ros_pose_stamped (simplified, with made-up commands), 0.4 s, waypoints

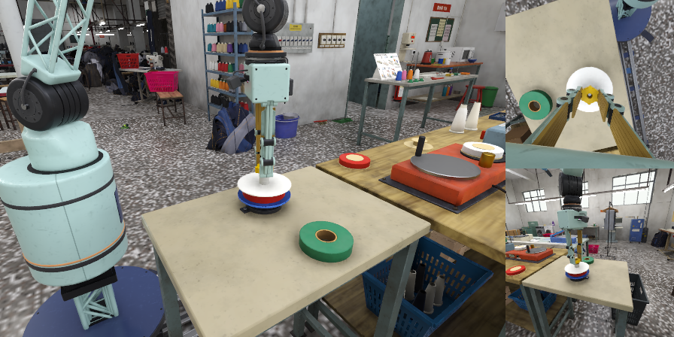R 454 -429 119, 0 0 -100, 39 92 0, 41. Camera 71 -983 402, 49 77 -40, 85 -53 0
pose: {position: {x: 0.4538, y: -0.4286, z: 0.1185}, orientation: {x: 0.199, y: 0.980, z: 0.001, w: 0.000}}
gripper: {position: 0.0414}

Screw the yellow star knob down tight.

pose: {position: {x: 0.4546, y: -0.4292, z: 0.1186}, orientation: {x: 0.505, y: 0.863, z: 0.001, w: 0.001}}
gripper: {position: 0.0359}
